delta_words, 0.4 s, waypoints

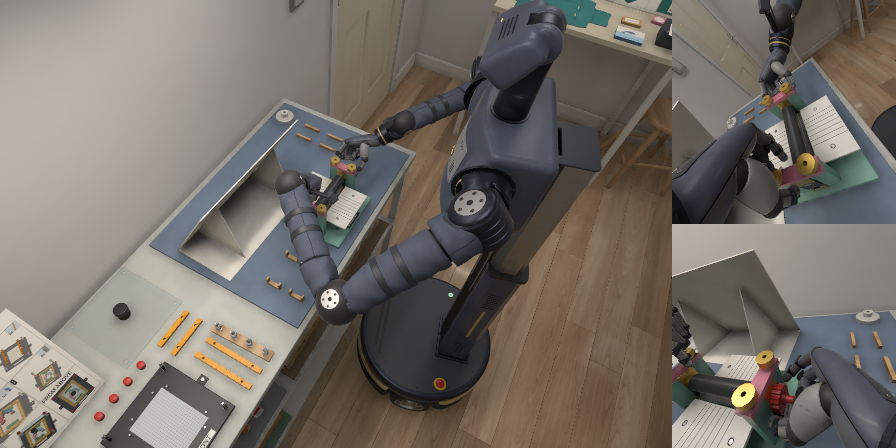R 71 1095 980, -37 65 -67, -87 0 49, 31, tips 11 16 124, 14 80 125, 6 44 66, -10 42 58, -22 41 52. L -32 1050 805, -1 100 1, -33 0 -94, 21, tips 15 -22 124, 15 -72 126, 7 -44 74, -10 -41 64, -21 -39 59. Base. Camera 1194, 3 82 57, 100 -4 0

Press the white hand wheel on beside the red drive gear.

R right 0 open 1t503499500i500499500m500500507r500498508l502498506 L near 1 close 2t500499500i500502500m500500500r500500502l500500501 B500500500
